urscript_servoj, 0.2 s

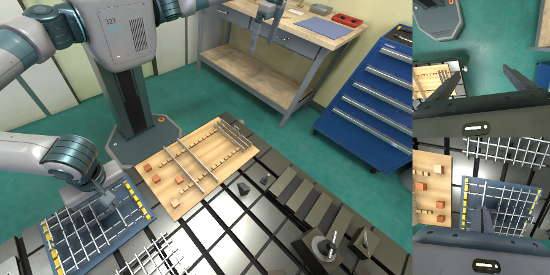R joints 83 57 -84 100 -94 90 44, 605 -376 87, 0 0 -100, -3 -100 0, 3. L joints 119 72 -96 111 -74 107 -139, 480 448 300, 0 0 -100, 0 100 0, 128. Torso joints 584. Base. Camera 907 -340 662, -42 48 -77, 69 72 8
servoj([1.4421, 0.9911, -1.4713, 1.7369, -1.6446, 1.5658, 0.7745]) # right
rq_move(250) # right
servoj([2.0698, 1.2541, -1.6676, 1.9415, -1.2829, 1.8625, -2.4188]) # left
rq_move(0) # left
set_torso([0.584])
set_base([0.000, 0.000, 0.0000])

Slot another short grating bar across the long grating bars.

servoj([1.4223, 1.0399, -1.4708, 1.7083, -1.6547, 1.5478, 0.6987]) # right
rq_move(255) # right
servoj([2.0693, 1.2538, -1.6681, 1.9407, -1.2836, 1.8623, -2.4194]) # left
